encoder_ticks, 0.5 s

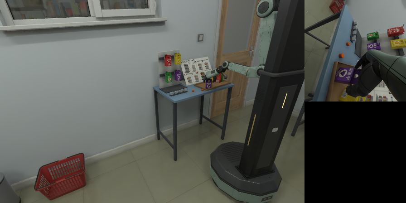R joints -10 -15 109 21 -46 -79, 511 117 89, 58 -22 -79, 36 93 0, 45, tips 20 12 149, 20 100 150, 7 52 89, -13 48 80. Torso joints 783. Base. Camera -875 985 622, 89 -16 -43, -21 -98 -8
1932,1875,3292,2283,1519,1144,45,20,12,149,20,100,150,7,52,89,-13,48,80,783,0,0,2048

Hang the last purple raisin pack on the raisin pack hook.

1933,1876,3281,2288,1526,1139,41,20,16,149,20,97,150,7,52,89,-13,48,80,783,0,0,2048
